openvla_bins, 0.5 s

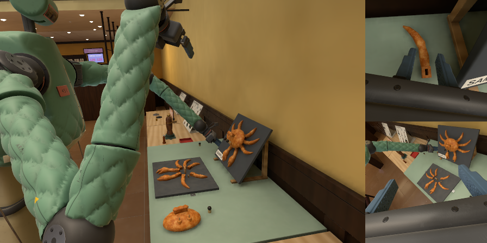R -27 -229 711, 29 22 93, 86 37 -35, 110. L 271 169 1561, 73 68 2, -20 24 -95, 36. Camera 1469, -6 -97 -24

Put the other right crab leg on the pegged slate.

128 128 128 128 128 128 255 134 152 132 128 128 128 84
